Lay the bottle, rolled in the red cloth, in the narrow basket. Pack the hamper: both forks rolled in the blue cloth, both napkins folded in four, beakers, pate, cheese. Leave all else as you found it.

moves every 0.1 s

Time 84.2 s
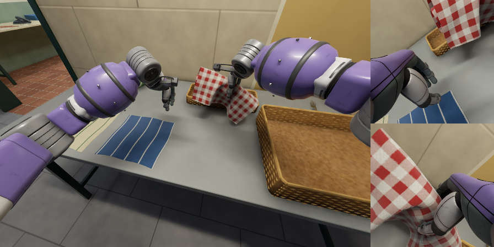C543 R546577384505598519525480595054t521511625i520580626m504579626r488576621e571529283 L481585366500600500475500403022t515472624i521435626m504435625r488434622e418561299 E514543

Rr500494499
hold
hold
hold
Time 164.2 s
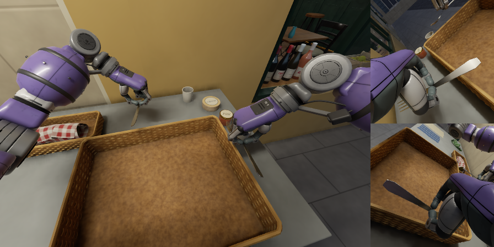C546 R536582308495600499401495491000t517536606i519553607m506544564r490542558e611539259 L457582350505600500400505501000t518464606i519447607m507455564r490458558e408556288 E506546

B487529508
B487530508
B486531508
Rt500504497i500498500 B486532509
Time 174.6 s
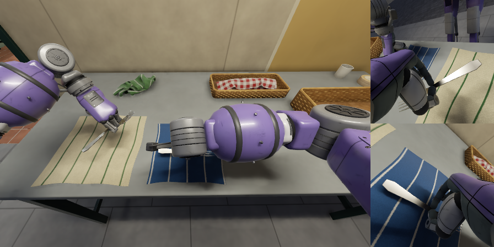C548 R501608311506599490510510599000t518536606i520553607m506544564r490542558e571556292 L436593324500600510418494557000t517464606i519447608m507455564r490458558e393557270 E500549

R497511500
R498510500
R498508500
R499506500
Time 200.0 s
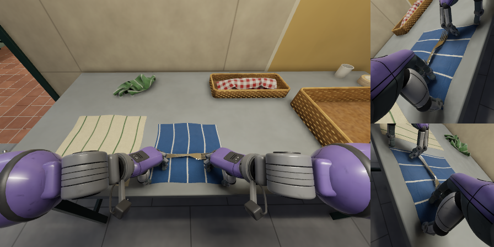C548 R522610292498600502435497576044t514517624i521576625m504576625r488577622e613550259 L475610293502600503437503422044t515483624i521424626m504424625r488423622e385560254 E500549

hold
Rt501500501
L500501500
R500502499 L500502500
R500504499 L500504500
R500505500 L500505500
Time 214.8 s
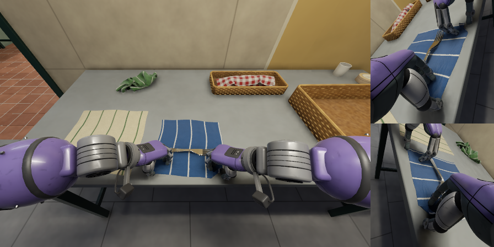C548 R524612296499600501425498566031t515525624i521570625m501571624r488570622e614548258 L477612299501600501428502430041t515482624i521425625m504425625r488425622e387561258 E500549

Lt502484497i500509498m500504499
Lt503470492i500515496m500508498r500504500
L500503500501500499500t503467489i500517495m500510497r500503500
Lt503471487i499517495m500512497r500504500
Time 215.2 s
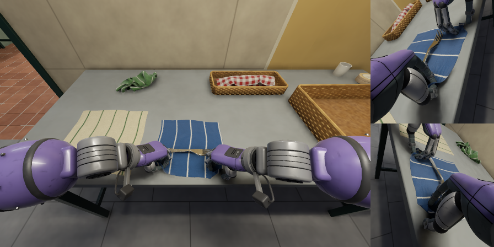C548 R524612296498600501425498566031t515525624i521570625m501571624r488570622e614548258 L477613299502600502428503430000t517453617i521441622m504435623r488432622e387561258 E500549

Rt500500501 L499500500t503480490i499515495m500511497r500506500
Lt503482491i499516494m500508498r500506500
Li500518494m500506499r500506500
Lt503486493i500517494m500504500r500505500
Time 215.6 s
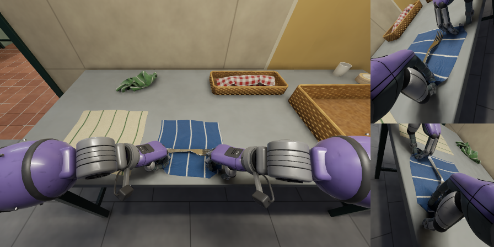C548 R524612296498600501425498566030t515525625i521570625m501571624r488570622e614548258 L477613299502600502428503430000t517451617i521440624m504444622r488439622e387561257 E500549

Lt502491497i500515496m501503501r500505500
Rt499499500 Lt500497500i500511497m500500501
Lt500501502i500508498m500500501r500503500
L500501500500500500500t499503503i500506499m500499501r500503500
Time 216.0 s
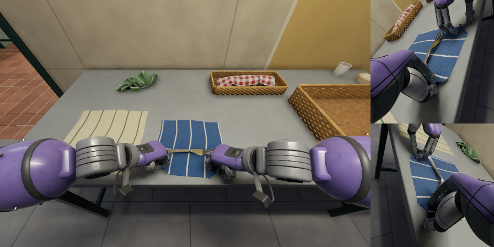C548 R524612296498600501425498566030t515525624i521570625m501571624r488570622e614548258 L477612299502600502428503430000t516453620i521441625m504444623r488444622e386561257 E500549

Lt499505502i499505499
Rt500502500i500499500m501501500r500497500 Lt500504502i500503500m500499501
Rt500503500i500496500m501498500r500496500 L500500500499500501500t500504502i500501500m500499501r500499500
Rt500505500i500494500m501495500r500495500 L500498500498500502500t500507503i500498501m500499501r500496500
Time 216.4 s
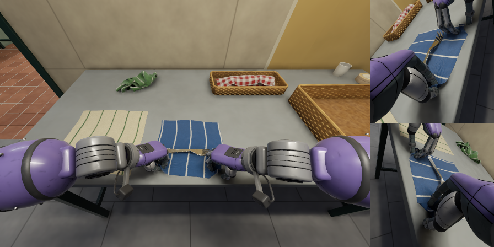C548 R524612296499600501425498566029t515525625i521568625m502571624r488567622e614548258 L477612299502600502428503430001t516459623i521444625m504442625r488445622e387561257 E500549

R500500501t500505500i500496500m501491500r500495500 L500498500
Rt500506500i500496501m501492501r500495500 L501498500
Rt500505500i500496501m501497501
Rt500501499i500499499m501501500r500497500 L500499500
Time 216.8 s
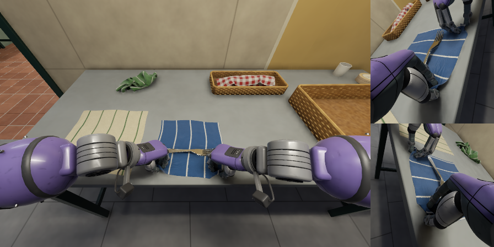C548 R524612296499600501425498566015t515532625i521562626m503562625r488561622e614548258 L477612299501600501428501430007t515464625i521442625m504442625r488442622e387561258 E500549

Rt500507498i499495498m501498499r500495500 Lt500497500i500502500m500502500r500503500
Rt501512497i499493498m501496499r500495500 Lt500494500i500505500m500504500r500506500
Rt501517495i499491498m500494499 Lt500494500i500505500m500505500
Ri500493498m500496499 Lt500494500i500506500m500505500r500506499
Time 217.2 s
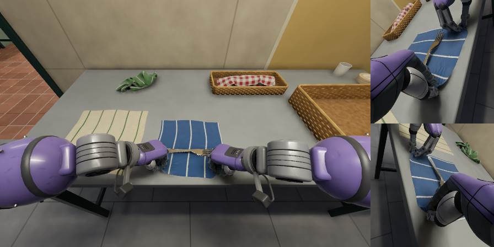C548 R524612296498600502425498566000t516543622i520556624m504558624r488556622e614548258 L477611299501600501428501430000t515460625i521445626m504446625r488447622e387560258 E500549

Rm500497499r500499500 Lt500494499i500506499m500505500r500506500
Rt501507497i500494498r500499500 Lt500493499i500508498m500505500r500505500
Lt500496499i500506499m500506500
Rt501507498m500499500r500499500 Lt500491497i499507498m500502499
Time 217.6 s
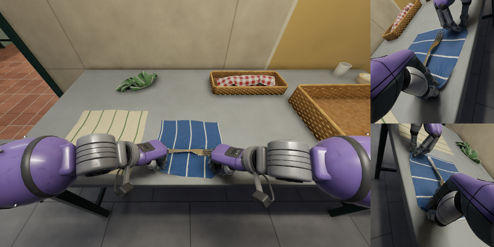C548 R524612296498600502425498566000t515545621i521556624m504556623r488555622e614548258 L477611299501600501428501430000t515461626i522447626m504450627r488453622e387560258 E500549

Lt501483494i499511496m500504497
Ri500493498m500499500r500499500 Lt502476491i498514494m501505496
Rt501507497m500498500r500499500 Li498514495
Ri499492497r500499500
Rt501508497r500499500
Ri499492497r500499500
hold
Rt502508497m500498499
Rr500499500
hold
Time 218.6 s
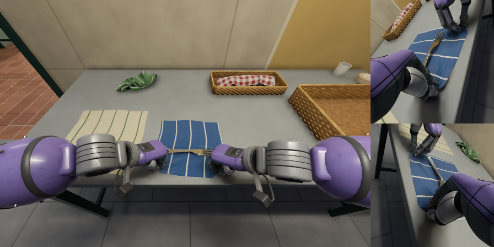C548 R524612296498600502425498566000t515545621i521556625m504555624r488553622e614548258 L477611299501600501428501430000t514460626i520447626m504449626r488453622e387560258 E500549

hold
R500497501 L499498501
R500495501 L499496502
R500494502 L499494502
R500495502 L498494502
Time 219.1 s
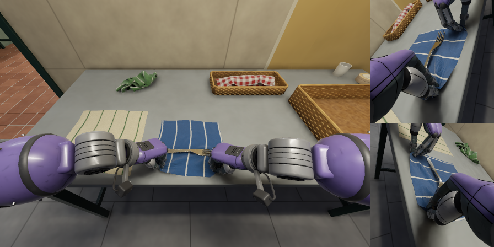C548 R524610296498600502425498566000t515545621i521556625m504554624r488552622e614548258 L476610300501600501428501430000t514460626i520447626m504449626r488453622e387560259 E500549

R500494503 L498495502
R500494504 L498495503
R500494505 L498494504
R500494506 L498494506
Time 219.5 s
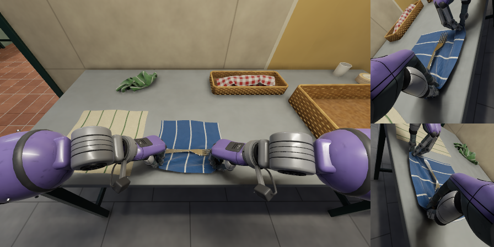C548 R524608298498600501425498566000t515545621i521556625m504554624r488552622e614546258 L475608301501600501428501430000t514460626i520447626m504449626r488453622e386558259 E500549

R500493508 L499494507
R500494509 L499494507
R500494509 L498493507
R499494509 L498493507
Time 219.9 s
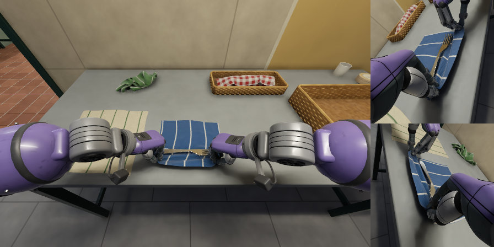C548 R524605302498600501425498566000t515545621i521556625m504554624r488552622e613545260 L475605304501600501428501430000t514460626i520447626m504449626r488453622e386557260 E500549

R499493509 L498493507
R500494508 L499494507
R501496505 L499497504
hold
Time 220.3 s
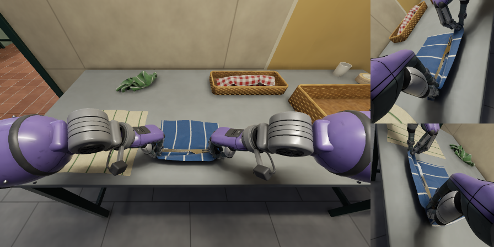C548 R524603305498600501425498566000t515545621i521556625m504554624r488552622e613544261 L474603306501600501428501430000t514460626i520447626m504449626r488453622e386556261 E500549

hold
hold
R500499504 L500498505
R501498509 L499497509
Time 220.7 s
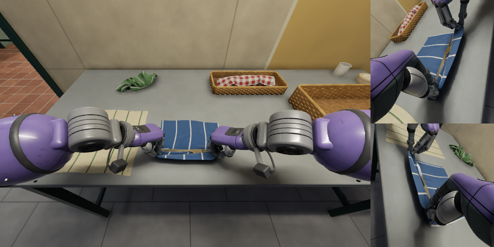C548 R524602306498600502425498566000t515545621i521556625m504554624r488552622e612544262 L474602308501600501428501430000t514460626i520447626m504449626r488453622e387556261 E500549

R501497512 L499497511
R501497511 L499497511
R501497511e498495505 L499497511
R501498511 L499498511500499500500
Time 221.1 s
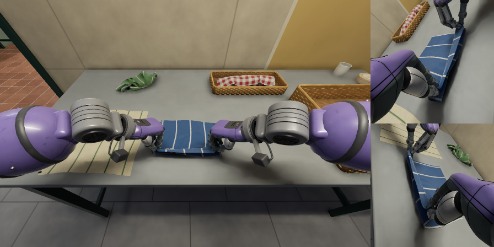C548 R524601310498600502425498566000t515545621i521556625m504555624r488552622e612543264 L474601312501600501428501430000t514459626i520447626m504449626r488453622e388555263 E500549

R501500511500504500500 L500500511500496500500
R501502511499509499500 L499502510500493500500
R500503511499512499500 L499503510500491501500e504501506
R500504511500511499500 L500504510500491501500
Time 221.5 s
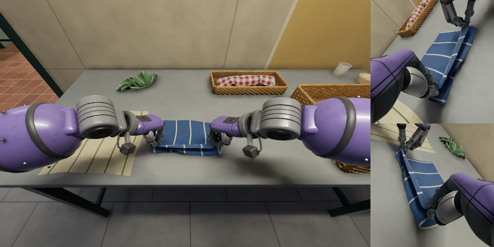C548 R524602315499600501434499575000t515545621i521556625m504555624r488552622e610544266 L474602317500600501436501423000t514459626i520447626m504449626r488453622e389556265 E500549

R501504510500511499500 L500504510500491500500
R501505509500510499500 L500505509500492500500
R501506508500507500500 L500505507500495500500
R500506507 L499506506
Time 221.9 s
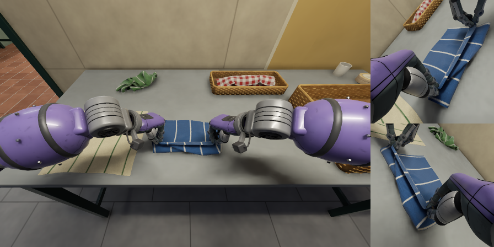C548 R525604319500600500444500583000t515545621i521556625m504555624r488552622e607546268 L474604320500600500444500417000t514459626i520447626m504449626r488453622e392558267 E500549

R500506506500500500500 L499507506
R501507506 L500508506
R501508505 L500508506
R500507505 L500507505
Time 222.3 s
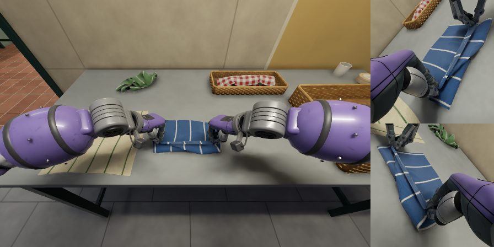C548 R525607322500600500443500582000t515545621i521556625m504554624r488552622e606547269 L474607323500600500444500417000t514459626i520447626m504449626r488453622e393559268 E500549

R500504503 L500504503
hold
hold
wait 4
R500502501 L499501501
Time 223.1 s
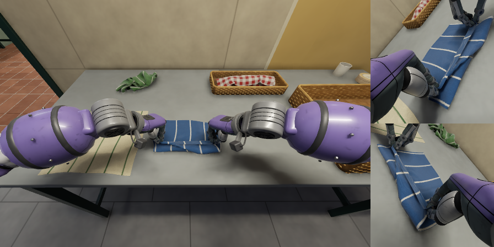C548 R525608322500600500443500582000t515545621i521556625m504554624r488552622e606548270 L474608323500600500444500417000t514459626i520447626m504449626r488453622e393559268 E500549

R500503502 L500502502
R500503503 L500503502
R501503503 L500503503t503478492
R500502503t501502499i500496498m500502500r500504500 L500502503t502486495i500508497m500501498r499495500
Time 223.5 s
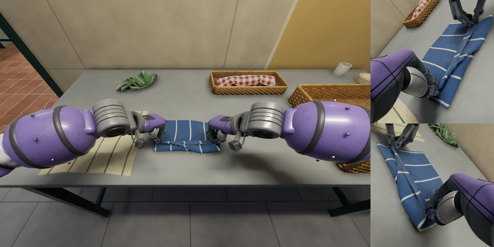C548 R525609323500600500443500582000t515545621i521556625m504554624r488552622e606548270 L474609324500600500444500417000t514459626i520447626m504449626r488453622e393560268 E500549

R500501503t500490502i500504500m500508501r500509500 L500501503t501502498i501493500m499491499r499486501
R499499503t500482503i500510501m500512502r500513500 L501500503t501513499i500490499m500486500r500483500
R499499503t500481503i500511501r500512500 L501500504t501516499i500483500m500485500
R499500504t500489501 L501500504i500489499m500491500r501491499
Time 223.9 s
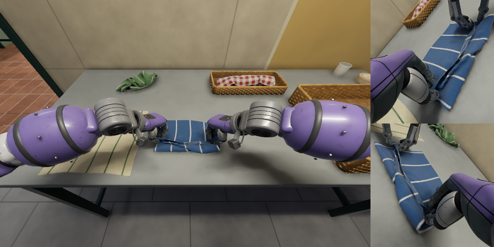C548 R525609324500600500443500582016t515533624i521563625m504564625r488563622e605548271 L474609326500600500444500417011t515466624i521440626m504438625r487438622e394560269 E500549

R499500504i500502500m500502500 L501499504t500505500i500496500m500497500
R499500504 L501499503
R499500503 L501500503i500501500
Re498496503
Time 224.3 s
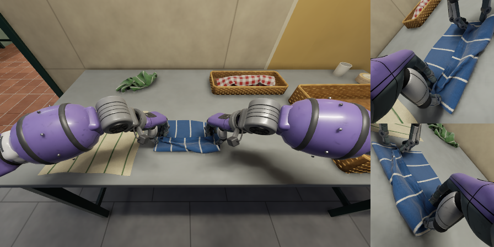C548 R524609326500600500443500582026t515526624i521567625m504567625r488568622e604549271 L474609327500600500444500417026t515474624i521433626m504433625r488432621e395560270 E500549

L500500501
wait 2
R500500500
hold
R500498501 L500498500
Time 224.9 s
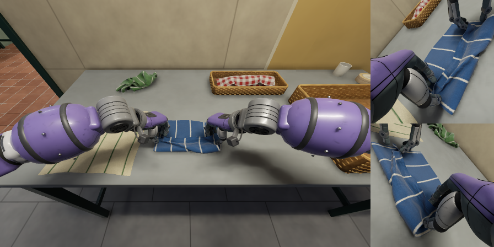C548 R524609326500600500443500582026t515526624i521567625m504567625r488568622e604548272 L474609328500600500444500417026t515474624i521433625m504433625r488432621e395560270 E500549

R501494502 L499494501
R501490502 L499490502
R501489502 L499489503
R501490503 L499491503
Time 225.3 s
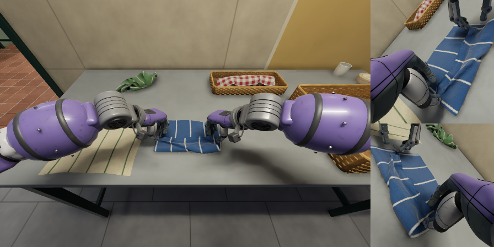C548 R524606327500600500443500582026t515526624i521567625m504567625r488568622e605546272 L474606328500600500444500417026t515474624i521433625m504433625r488432621e395559270 E500549

R502491503 L498491503
R502493504500497500500t500495500i500506500m500506500r500506500 L498492504500503500500t500505500i500494500m500494500r500495500
R503494506500490500500t500492500i500508500m500508500r500508500 L498494506500510500500t500508500i500492500m500492500r500492500
R503495507500486500500 L497495507500514500500
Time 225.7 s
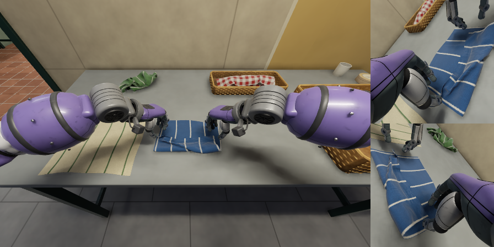C548 R525602329500600500438500578035t515522624i521572625m504572625r488573622e605544272 L473602330500600500438500421035t515478624i521428625m504428625r488427621e394557271 E500549

R504496508500485501500 L497496508500515500500
R504496508500484501500 L497496508500516499500
R504497508500484501500 L497497508500516499500
R504497509501484500500 L497496508501515499500
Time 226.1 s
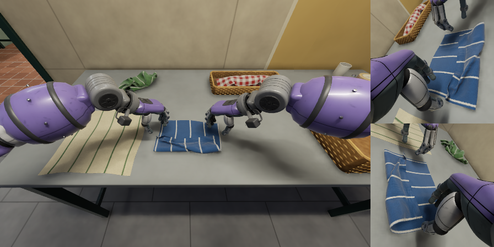C548 R527601332499600500421499562042t515518624i521575625m504575625r488576622e605542273 L472601334501600500422501438042t515482624i521425625m504425625r488424621e394554272 E500549

R504496509501485500500 L498496508501515499500e503494506
R504496508500485501500 L497496509501516499500
R504497508500484501500 L497497508500516500500
R504498508501484500500 L497497508500515500500
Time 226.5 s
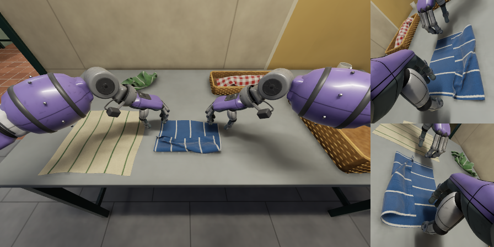C548 R529599336498600500410498543042t515518624i521575625m504575625r488576622e603542275 L471599337502600501410502457042t515482624i521425625m504425625r488424621e396553275 E500549

R504496509501484500500 L497496508500516500500
R503497507500488500500 L498498506500512500500
Re497498504 L499499503501506500500
hold
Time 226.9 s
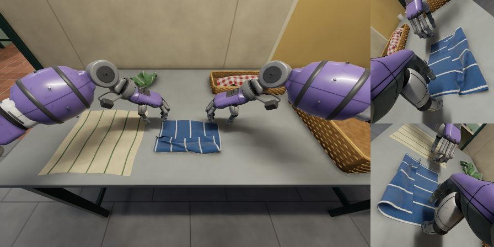C548 R530598338497600500404497527042t515518624i521575625m504575625r488576622e601543277 L470598339502600501404503473042t515482624i521425625m504425625r488424621e399553278 E500549

R500499499500500500500 L500500500500500500500
R500500500 L500500500
hold
R500502501500497500500 L501502502500503500500
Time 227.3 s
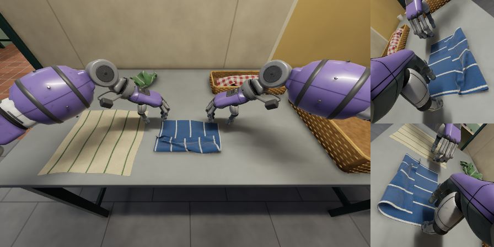C548 R530598338497600500404497527042t515518624i521575625m504575625r488576622e601542277 L470598339503600501404503473042t515482624i521425625m504425625r488424621e399553278 E500549

R498504503500491500500 L503504505500508500500
R497507505500487500500 L505507507500512500500
R497508506500485500500 L506507509500513500500
R498507506500485500500 L506507508500513500500
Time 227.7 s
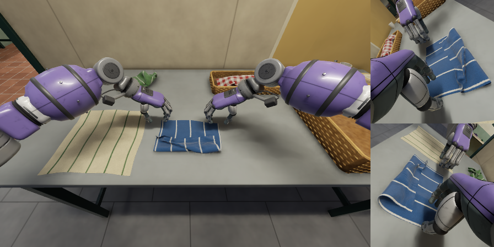C548 R529600340497600500401497510042t515518624i521575625m504575625r488576622e596545281 L472600342503600500401503488042t515482624i521425625m504425625r488424621e405554282 E500549

R498507505500486500500 L505507508500513500500
R497507505500486500500 L505507508500514500500
R497507506500485500500 L505507508500514500500
R497507506500486499500 L505508509500513501500
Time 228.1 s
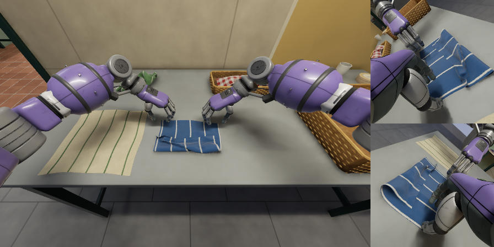C548 R528603343497600499401497488042t515518624i521575625m504575625r488576622e589547286 L474603346503600500400503509042t515482624i521425625m504425625r488424621e413555287 E500549

R497508505501486499500 L505508509500513501500
R497507505501486500500e479499512 L506507508501513501500
R498507505500486500500 L506507508501513500500
R498509505500489499500 L504509506500510500500
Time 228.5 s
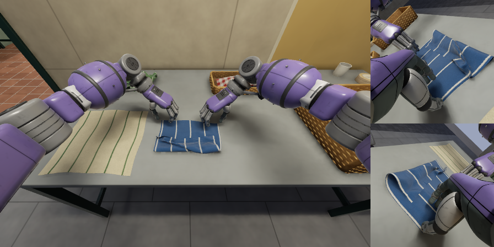C548 R527607345497600499406497467042t515518624i521575625m504575625r488576622e579548291 L476607349503600500404503528042t515482624i521425625m504425625r488424621e425554293 E500549

R499514502 L502513503
R500513501 L500512501
R500508500500500500500 L500509500
R500505500 L500506500
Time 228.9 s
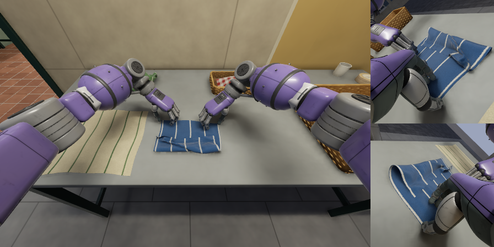C548 R526612346498600499407498463042t515518624i521575625m504575625r488576622e575550293 L477612350502600499405502532042t515482624i521425625m504425625r488424621e430555294 E500549

R500505500 L500505500
R500504500 L500503500
hold
L500503500
Rt499500501
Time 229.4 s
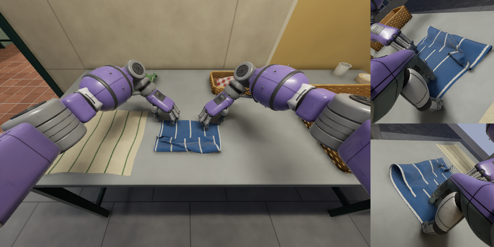C548 R526612346498600499407498463042t515518624i521575625m504575625r488576622e575551293 L477612350502600500405502532042t515482624i521425625m504425625r488424621e430556294 E500549

hold
Rt500501500i500499500m500499500r500495500 Lt500498500i500501500m500501500r500504500
Rt501516497i500491499m500495499r500494500 Lt500489498i500506499m500503499
Rt502527493i499485497m500492498 Lt501478495i500512497m500506498r500506500
Rt504539486i499479494m501488497r500497500 Lt503464489i499519495m500510497
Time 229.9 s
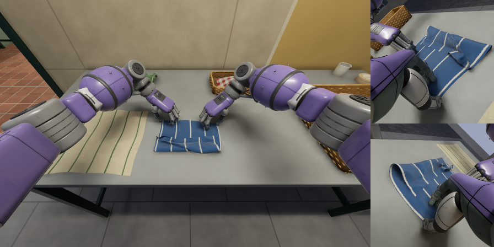C548 R526613346498600499407498463022t516531622i521567624m504571624r488570622e575551293 L477613350502600500405502532028t515473623i521431624m504428624r488428621e430556294 E500549

Rt504534484i499479493m501487496r500495500 Lt503471490i499516496m500510498r500505500
R501501500500500501500t502520490i500485495m500488497r500493500 L499500500500500499500t503475488i499517495m500512498r500505500
Rt502518491i500484494m500492498r500493500 Lt501489496i500510497r500507500
R500500500i500482494m500495500r500494500 L500499500t498520509i501495503m500497503r500503500
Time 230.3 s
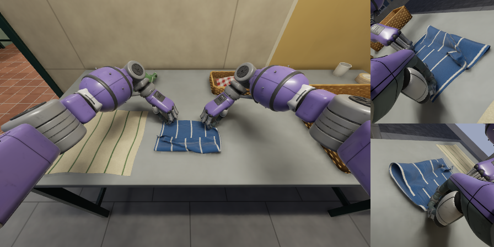C548 R526613346497600499407497463000t518549617i521560623m504557621r488563622e575551292 L477613350503600499405503532000t517448616i520442623m504441622r488435621e430556294 E500549

Rt501514493i499483494r500495500 Lt499513507i501498502m500496503r500505500
Rt500509497i498486496m500498501r500495500 Lt499518506i500496502r499500500
Rt499503500i498489497m500500501 Li500497501m500500501
Rt499498502i499492498m500501501r500497500 Lt499509502i500497501r500498500
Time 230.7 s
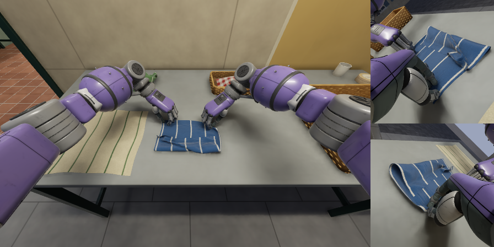C548 R526613346497600499407497463000t517549618i521560625m504556623r488557622e575551293 L477613350503600499405503532012t515465623i521438625m504437625r487437621e430556294 E500549

Rt499496503i500493499m500501501r500497500 Lt499507502
Rt499492503i500496499m500501501
Rt499493503m500501501 L499499500t500506501i500501500
Rt500495502i500499500 L499495500t500507501i500499500m500498500r500499500
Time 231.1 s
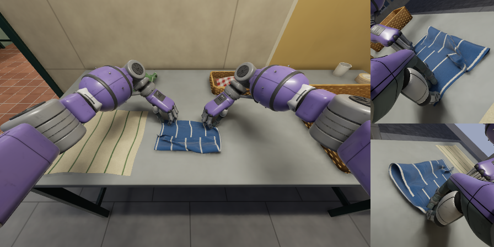C548 R526613346497600499407497463000t516542622i521557624m504558624r488554622e575551293 L477612350503600499405503532018t515470625i521437626m504437625r488436621e430556294 E500549

Rt500496502r500499500 L499495500t500510500i500493500m500493500r500493500
Ri500501501m500501501 L500497500t500510500i500488500m500488500r500488500
Rt500496501
Lt500503500
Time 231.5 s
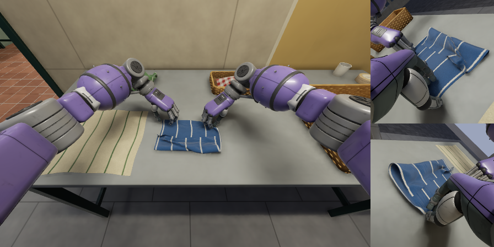C548 R526612346497600499407497463003t516540623i521556625m504558625r488554622e575551293 L477611350503600499405503532039t515481625i521427626m504427625r487426621e429555294 E500549

hold
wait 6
L501500500
hold
hold
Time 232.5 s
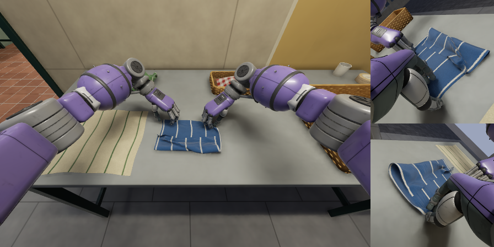C548 R526612346497600499407497463004t516539623i521556625m504558625r488554622e575551293 L477611350503600499405503532042t515482625i521425626m504425625r487424621e429555294 E500549

L500502500
L500505500
L500506500
L500506500
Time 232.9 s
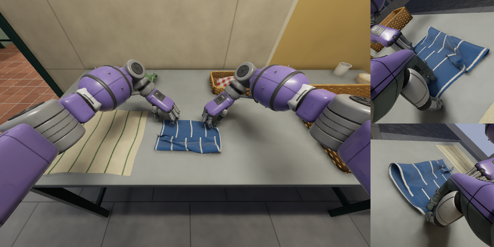C548 R526612346497600499407497463004t516539623i521556625m504558625r488554622e575551293 L477612350503600499405503532042t515482625i521425626m504425625r487424621e429556294 E500549

L500504500
hold
Ri500502500
L499504500499500499500
Lt500500499
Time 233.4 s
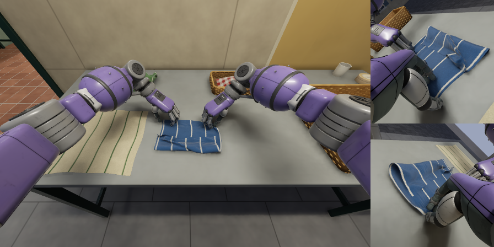C548 R526612346497600499407497463005t516538623i521558625m504558625r488554622e575551293 L477612350503600499405503532042t515482625i521425626m504425625r487424621e430556294 E500549

hold
L500504500t500497500i500502500m500502500r500501500
Lt501493499i500504499r500503500
Lt501480497i500511498m500505499r500506500
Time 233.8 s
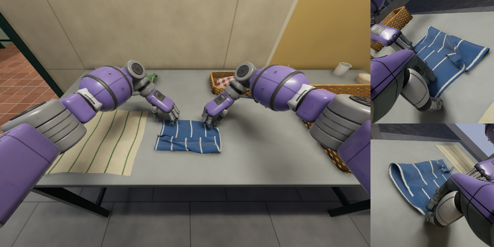C548 R526612346497600499407497463005t516538623i521558625m504558625r488554622e575551293 L477612350503600499405503532037t515480624i521428625m504427625r488426621e430556294 E500549

Lt503469491i500516496m500508497
Lt504464486i499520494m500511496r500505500
Lt503476490m500510498r500506500
Lt502485493i499512496m500510498r500507500
